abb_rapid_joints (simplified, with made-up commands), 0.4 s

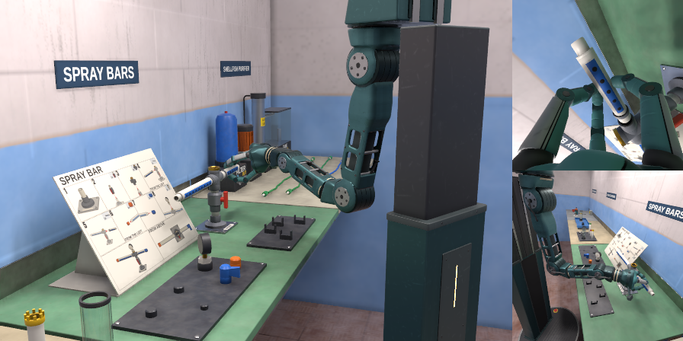R joints 2 3 106 0 -15 -125, 622 63 173, 80 51 -32, -60 65 -48, 12, tips 0 -5 152, 27 16 152, -5 3 151. Torso joints 743. Base. Camera -782 1040 504, 77 -60 -20, -62 -79 -1
MoveAbsJ [1.5,3.4,105.8,-0.1,-15.5,-124.7], v10, fine, tool0;
g_MoveTo 12.1;
Set_thumb [0.0,-5.4,152.1];
Set_index [27.3,15.7,151.6];
Set_middle [-5.4,3.1,151.3];
Set_torso [743.5];
Set_base [0.0,0.0,0.0];

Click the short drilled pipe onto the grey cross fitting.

MoveAbsJ [0.2,2.7,106.6,-5.1,-15.6,-120.0], v50, fine, tool0;
g_MoveTo 23.9;
Set_thumb [0.0,22.7,132.0];
Set_index [-7.0,-4.4,130.4];
Set_middle [25.8,-15.0,121.2];
